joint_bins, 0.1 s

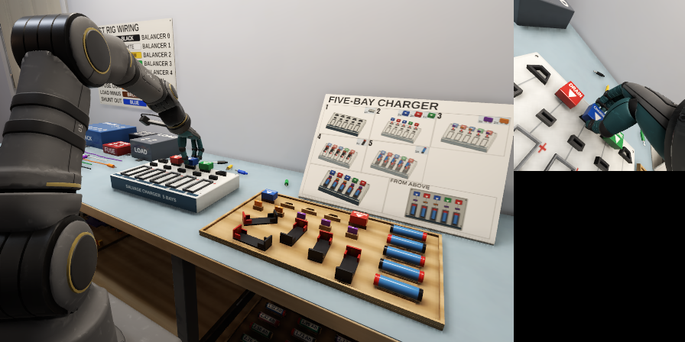R joints -38 25 -10 86 -20 38 38, 548 234 887, 0 -2 -100, 100 5 0, 19, tips 13 22 104, 19 54 105, 4 54 105. Torso joints 406. Base. Camera -40 -338 1130, 82 48 -32, 51 -86 3

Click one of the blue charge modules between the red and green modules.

128 129 128 129 128 126 129 13 128 128 128 128 128 128 128 128 128 128 128 128 128
